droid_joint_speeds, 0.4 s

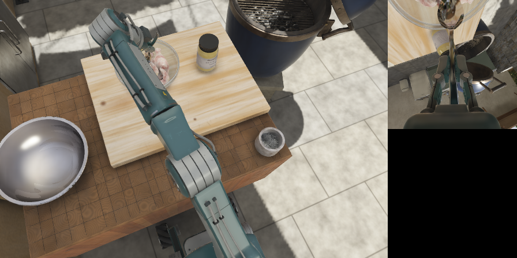R joints -11 46 37 -33 81 103, 718 28 266, 34 -48 -81, 93 8 35, 7. Base. Camera 181 127 876, 36 -18 -91, -37 -93 4

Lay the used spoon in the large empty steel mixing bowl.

[-0.11, -0.08, 0.00, 0.52, 0.18, -0.01, 1.00, 0.000, 0.000, 0.000]
